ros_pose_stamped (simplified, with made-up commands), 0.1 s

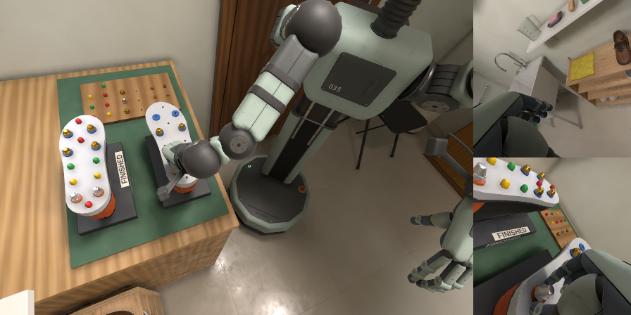R 510 -337 188, 0 0 -100, -50 -87 0, 14, tips 13 21 104, 13 57 105, 6 37 59, -8 34 52. L 545 136 379, 0 0 -100, -100 0 0, 81, tips 13 10 103, 18 -89 104, 3 -89 105, -11 -90 102. Base. Camera 750 -158 737, -53 -8 -84, -38 91 15
right_pose: {position: {x: 0.5105, y: -0.3372, z: 0.1883}, orientation: {x: -0.966, y: 0.259, z: 0.002, w: 0.002}}
right_gripper: {position: 0.0138}
right_thumb: {thumb_x: 0.0126, thumb_y: 0.0205, thumb_z: 0.1042}
right_index: {index_x: 0.0133, index_y: 0.0571, index_z: 0.1049}
right_middle: {middle_x: 0.0055, middle_y: 0.0366, middle_z: 0.0586}
right_ring: {ring_x: -0.0081, ring_y: 0.0340, ring_z: 0.0522}
left_pose: {position: {x: 0.5453, y: 0.1365, z: 0.3795}, orientation: {x: 0.707, y: -0.707, z: -0.001, w: 0.001}}
left_gripper: {position: 0.0806}
left_thumb: {thumb_x: 0.0126, thumb_y: 0.0103, thumb_z: 0.1033}
left_index: {index_x: 0.0178, index_y: -0.0890, index_z: 0.1043}
left_middle: {middle_x: 0.0033, middle_y: -0.0895, middle_z: 0.1053}
left_ring: {ring_x: -0.0106, ring_y: -0.0901, ring_z: 0.1021}
base: {forward: 0.0000, left: 0.0000, turn_left: 0.000}

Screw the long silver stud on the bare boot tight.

right_pose: {position: {x: 0.5104, y: -0.3361, z: 0.1878}, orientation: {x: -1.000, y: 0.030, z: -0.001, w: 0.003}}
right_thumb: {thumb_x: 0.0121, thumb_y: 0.0200, thumb_z: 0.1038}
right_index: {index_x: 0.0123, index_y: 0.0578, index_z: 0.1049}
right_middle: {middle_x: 0.0055, middle_y: 0.0368, middle_z: 0.0610}
right_ring: {ring_x: -0.0082, ring_y: 0.0339, ring_z: 0.0544}
left_pose: {position: {x: 0.5454, y: 0.1369, z: 0.3794}, orientation: {x: 0.707, y: -0.707, z: 0.000, w: 0.000}}
